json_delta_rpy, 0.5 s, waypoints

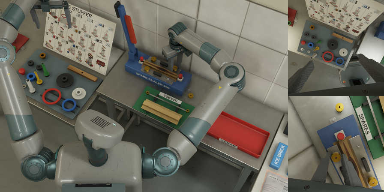R 657 -315 903, 0 0 -100, -46 89 0, 32. L 681 230 1192, 0 0 -100, 0 -100 0, 128. Base. Camera -488 -181 2447, 53 1 -85, 0 -100 -2

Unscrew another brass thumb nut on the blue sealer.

{"right": {"position": {"x": 0.2, "y": 0.0, "z": -0.1}, "rotation": {"roll": 0.1, "pitch": -0.1, "yaw": 67.0}, "grip": 0.13}, "left": {"position": {"x": -0.1, "y": -0.1, "z": 0.1}, "rotation": {"roll": 0.0, "pitch": -0.1, "yaw": 0.0}}, "base": {"forward": -0.1, "left": -0.1, "turn_left": 0.0}}
